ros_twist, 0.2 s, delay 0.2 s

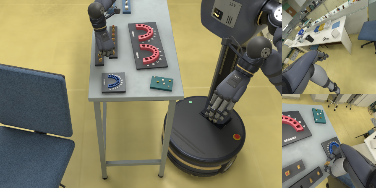R 493 -356 102, -5 -29 -96, 15 94 -29, 3, tips 16 34 124, 16 60 125, 7 44 68, -10 42 61, -22 40 55. L 534 298 334, 0 0 -100, -100 0 0, 96, tips 15 12 123, 21 -106 124, 4 -106 125, -13 -107 122, -28 -104 102. Base. Camera 1223 610 1178, -47 -46 -75, -73 69 3

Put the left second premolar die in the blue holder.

right_twist: {linear: {x: 0.043, y: 0.123, z: -0.021}, angular: {x: 0.41, y: -0.25, z: -1.08}}
right_gripper: {position: 0.000}
right_thumb: {thumb_x: 0.000, thumb_y: 0.000, thumb_z: 0.000}
right_index: {index_x: 0.000, index_y: 0.000, index_z: 0.000}
right_middle: {middle_x: 0.000, middle_y: 0.000, middle_z: 0.000}
right_ring: {ring_x: 0.000, ring_y: 0.000, ring_z: 0.000}
right_little: {little_x: 0.000, little_y: 0.000, little_z: 0.000}
left_twist: {linear: {x: 0.000, y: 0.000, z: 0.000}, angular: {x: 0.00, y: 0.00, z: 0.00}}
left_gripper: {position: 0.096}
left_thumb: {thumb_x: 0.000, thumb_y: 0.000, thumb_z: 0.000}
left_index: {index_x: 0.000, index_y: 0.000, index_z: 0.000}
left_middle: {middle_x: 0.000, middle_y: 0.000, middle_z: 0.000}
left_ring: {ring_x: 0.000, ring_y: 0.000, ring_z: 0.000}
left_little: {little_x: 0.000, little_y: 0.000, little_z: 0.000}
cmd_vel: {linear: {x: 0.000, y: 0.000}, angular: {z: 0.00}}
